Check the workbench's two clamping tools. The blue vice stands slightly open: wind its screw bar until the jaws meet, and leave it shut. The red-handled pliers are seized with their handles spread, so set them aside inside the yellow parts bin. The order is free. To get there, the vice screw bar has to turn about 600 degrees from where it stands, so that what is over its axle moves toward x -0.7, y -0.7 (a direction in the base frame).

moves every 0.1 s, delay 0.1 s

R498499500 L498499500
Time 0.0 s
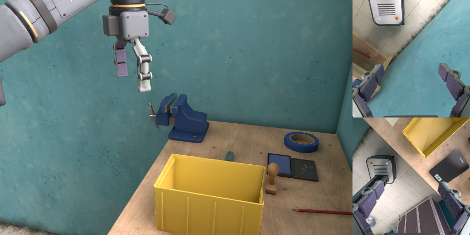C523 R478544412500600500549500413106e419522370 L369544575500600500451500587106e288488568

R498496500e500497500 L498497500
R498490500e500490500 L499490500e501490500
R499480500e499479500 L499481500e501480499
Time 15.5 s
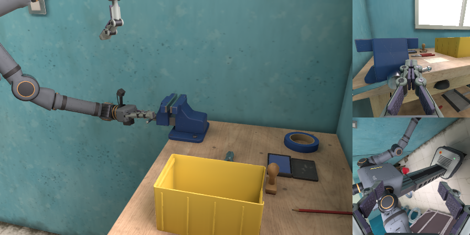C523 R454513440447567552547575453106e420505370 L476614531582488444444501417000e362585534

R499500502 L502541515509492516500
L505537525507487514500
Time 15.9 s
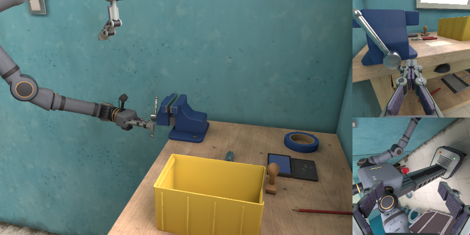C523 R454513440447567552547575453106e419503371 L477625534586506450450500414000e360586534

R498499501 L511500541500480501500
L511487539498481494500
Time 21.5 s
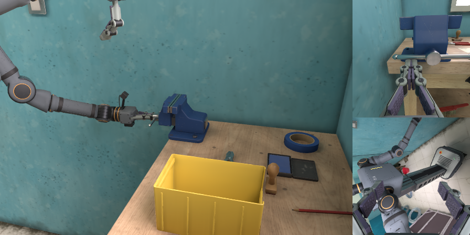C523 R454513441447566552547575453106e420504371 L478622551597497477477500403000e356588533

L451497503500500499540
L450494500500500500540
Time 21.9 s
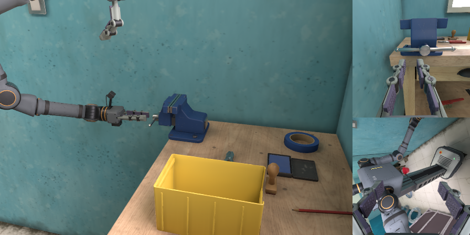C523 R454513441447566552547575453106e419504371 L465621551597497477477500403031e345592530

L472495496500500499540
L483496497499500499540
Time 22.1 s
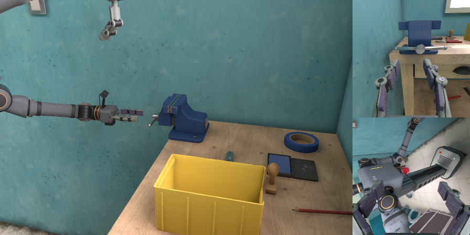C523 R454513441447566552547575453106e419503371 L458620550597498477477500403066e336593527

L491498499499500499540
hold
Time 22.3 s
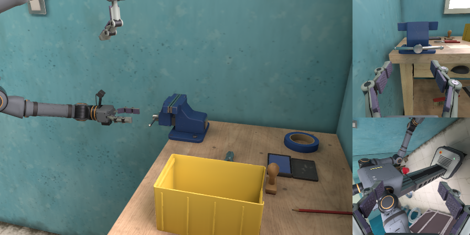C523 R454513441447566552547575453106e419503371 L457620550597497478478500403093e334593526

hold
hold
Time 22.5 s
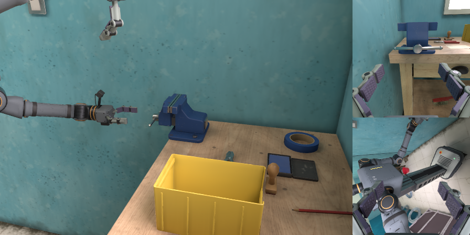C523 R454513441447566552547575453106e419503371 L457620550597497478478500403106e334593526

hold
R501501500500502500500
R508504500498507500500
R520510500497514502500
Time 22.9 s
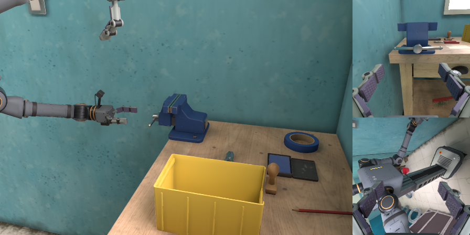C523 R454514441447566553547575453106e420504371 L456620550597497478477500403106e334593526

R535517500495524503500
R550524500494533506500
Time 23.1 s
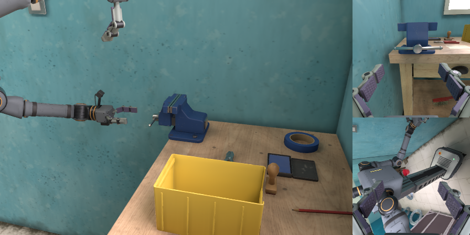C523 R457515441450567555542574448106e421507371 L456620550597497477477500403106e334593526

R565532500494543509500e516541507
R578540500494551514500e518546510
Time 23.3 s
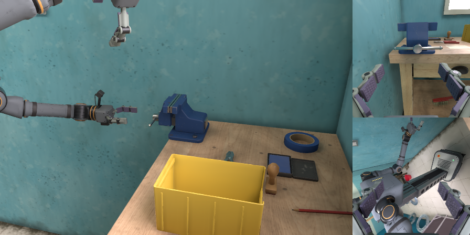C523 R465519441458567561530574439106e423512371 L456620550597497477477500403106e334593526

R588549500495558518500e521557517
R595557500496563524500e523561523
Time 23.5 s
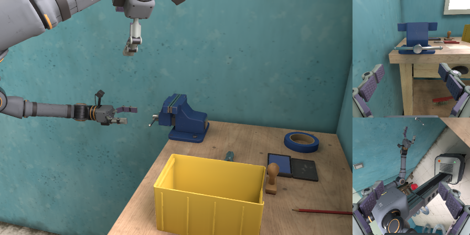C523 R474523441467567567514573433106e424516372 L457620550597497478477500403106e334594526

R598567502498566529500e523564530
R596576505500568533500
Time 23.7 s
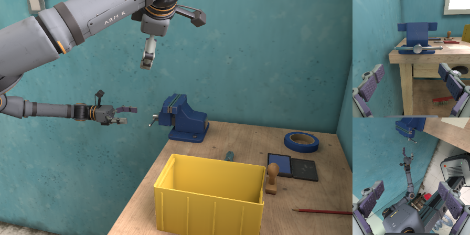C523 R492534441486566574475570433106e430531377 L457620550597497478478500403106e334593526

R591584510501568536500
R581590515502566537500
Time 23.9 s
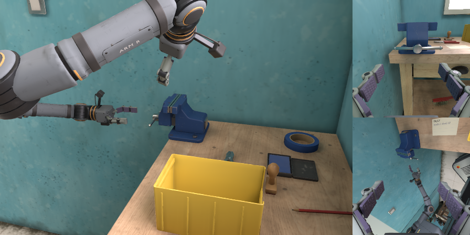C523 R504543441497564576449565443106e432536380 L457620550597497478478500403106e334593526

R570592521503562537500
R556591527503557535500
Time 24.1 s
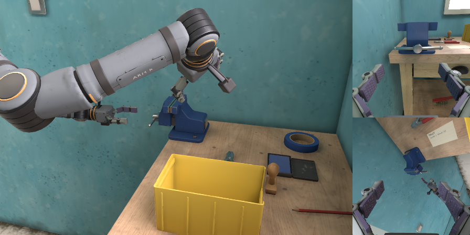C523 R520560444513565575416548473106e436549391 L457620550597497478478500403106e334593526

R543587531503551532500
R531578533502544528500
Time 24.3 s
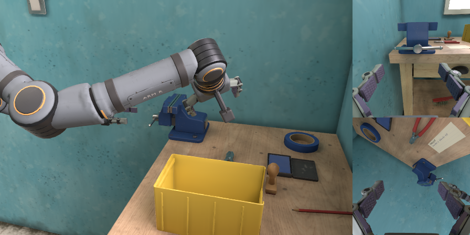C523 R527571447520566572406534494106e437552396 L457620550597497478478500403106e334593526

R521568533501537523500
R513554530500529518500
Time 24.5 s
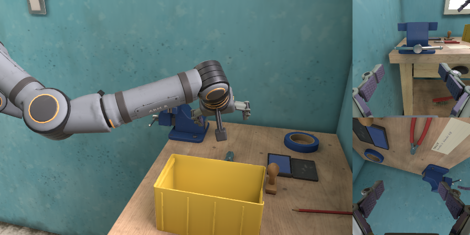C523 R534587453527570566404514523106e439559407 L457620550597497478478500403106e334593526

R507540525500522513500
R503525517500514508500
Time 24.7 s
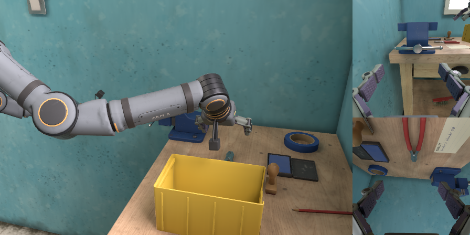C523 R536595458529573562408505538106e439562412 L457620550597497478478500403106e334593526

R501512510500508504500
hold
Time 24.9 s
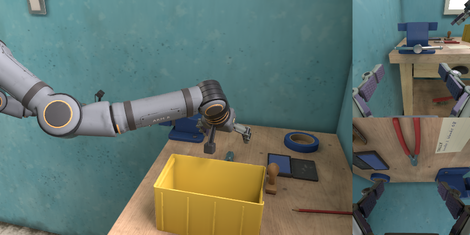C523 R537599460530574560411500545106e439563414 L457620550597497478478500403106e334593526

hold
hold
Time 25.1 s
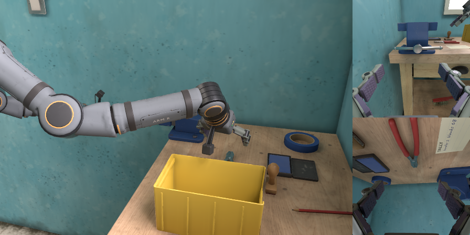C523 R537600461531574559411499546106e439563415 L457620550597497478478500403106e334593526

hold
hold
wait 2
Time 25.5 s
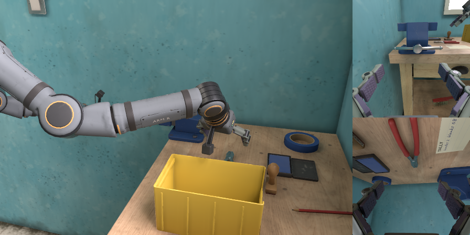C523 R537600461531574559412500547106e439563415 L457620550597497478477500403106e334593526

hold
R499506502500500500473
R500515504
R501528507
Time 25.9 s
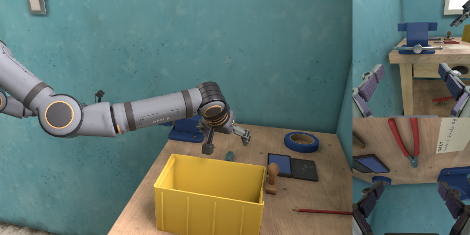C523 R537601461531574559412500547106e439563416 L457620550597497478477500403106e334593526

R502536509500500499500
R502539509
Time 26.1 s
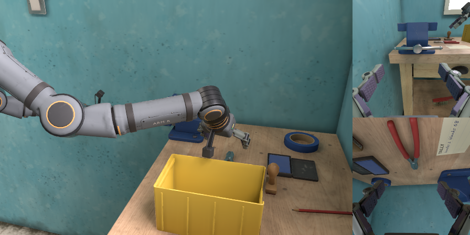C523 R538605462531574560411499546095e439564418 L457620550597497478478500403106e334593526

R502536508
R501530506
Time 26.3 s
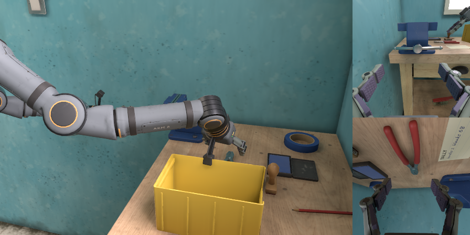C523 R538612463531574560411500546079e440564421 L457620550597497478478500403106e334593526

R500525504
R500521503
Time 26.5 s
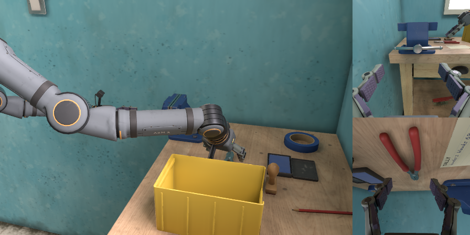C523 R539617464531574560411500546079e441564423 L457620550597497478478500403106e334593526

R500517503
R499512502
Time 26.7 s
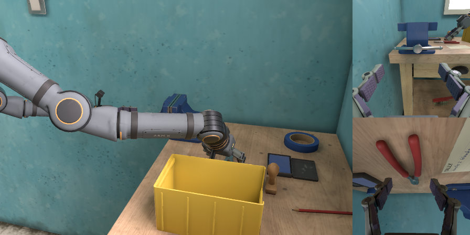C523 R539620465531574560411500546079e441563424 L457620550597497478478500403106e334593526

hold
hold
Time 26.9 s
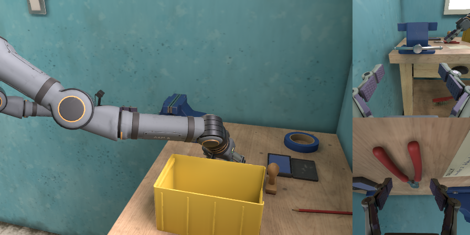C523 R539623465531574560411500546079e442562425 L457620550597497478478500403106e334593526

R498499500499500500463
hold
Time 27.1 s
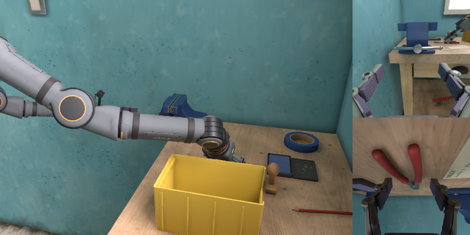C523 R539623465531574560411500546079e442562426 L457620550597497478478500403106e334593526

hold
R498498501500500500500
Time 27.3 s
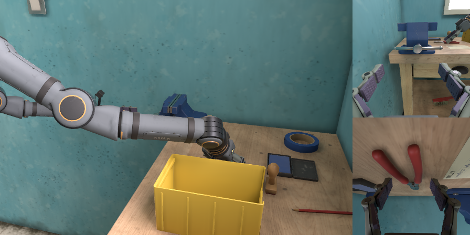C523 R539623465531574559411500546076e442562426 L457620550597497478477500403106e334593526

hold
hold
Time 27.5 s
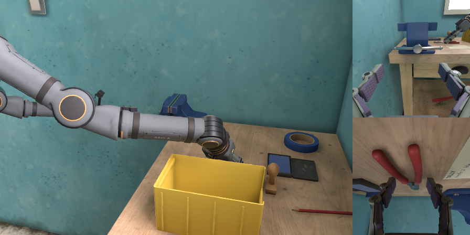C523 R539623465531574559411500546053e442562426 L457620550597497478477500403106e334593526

hold
hold
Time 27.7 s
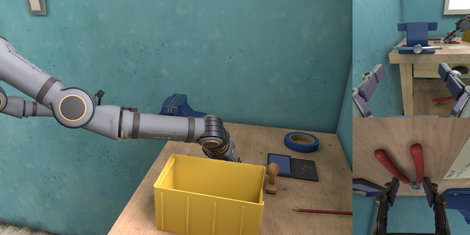C523 R539623465531574559411500546051e442562426 L457620550597497478477500403106e334593526

hold
hold
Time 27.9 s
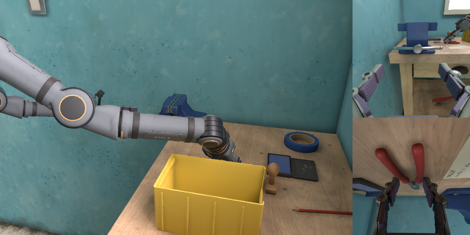C523 R539623465531574559411500546050e442562426 L457620550597497478477500403106e334593526

R498490499
R498480499
R498464500500498500500
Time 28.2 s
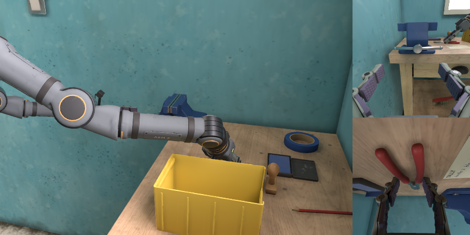C523 R539623465531574559411500546050e441563425 L457620550597497478477500403106e334593526

R497450500500496500500
R497437500500494500500
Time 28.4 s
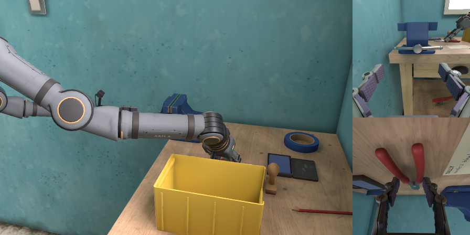C523 R539617465531575559411500546050e441563423 L457620550597497477477500403106e334593526

R496429500500492500500
R496424498500489500490
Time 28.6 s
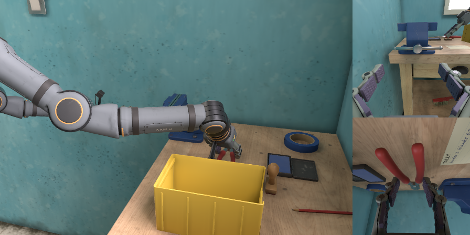C523 R539611465529575560410500544050e441563422 L457620550597497477477500403106e334593526

R494424493500486500500
R487431480498479501500
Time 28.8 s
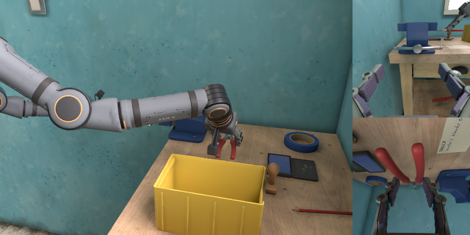C523 R539597465526575561408500538050e444558420 L457620550597497477477500403106e334593526

R480443466495472501500
R472459452491466501500
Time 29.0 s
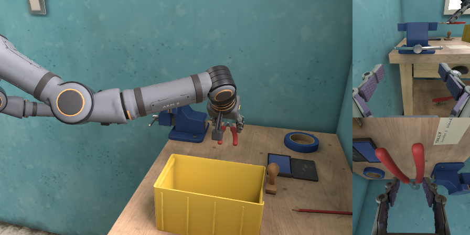C523 R537587462519576563404501529050e446553418 L457620550597497477477500403106e334593526

R468474443487462500500
R466483440483462498500
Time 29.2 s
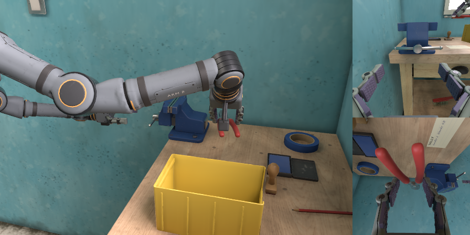C523 R534581454508579561401501511050e449547417 L457620550597497477477500403106e334593526

R466488439480464494500
R467489438479466487500
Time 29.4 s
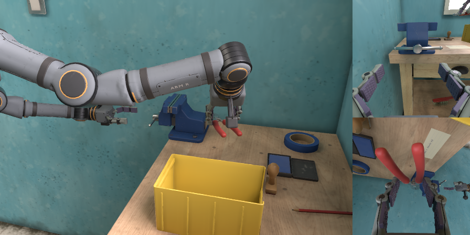C523 R529579445497584555400503491050e450544416 L457620550597497478477500403106e334593526

R467490438480468481500
R468490439480467480500
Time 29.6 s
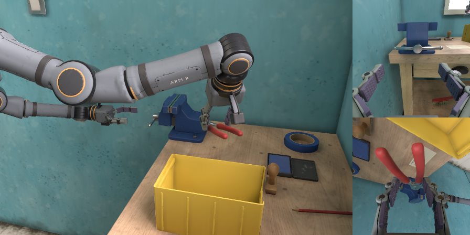C523 R525578436495590544404508473050e447547409 L457620550597497477477500403106e334593526

R469492443479467482500
R472496450478468486500
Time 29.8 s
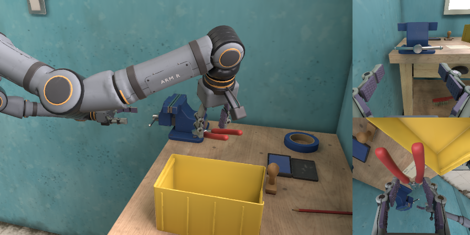C523 R520576426499594534411515456050e442548400 L457620550597497477477500403106e334593526

R477502457479471490500
R483510471484479495500
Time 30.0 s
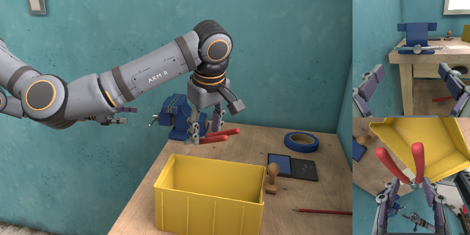C523 R516576418502597523421516440050e438548394 L456620550597497477477500403106e334593526

R490515483491487500500
R494513493
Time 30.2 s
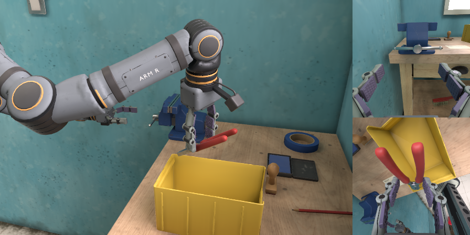C523 R514578413503599514429512430050e436548391 L456620550597497477477500403106e334593526

hold
hold
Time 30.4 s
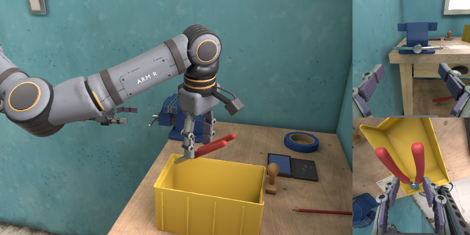C523 R513580412501599513431510428050e436549392 L457620550597497477477500403106e334593526

hold
hold
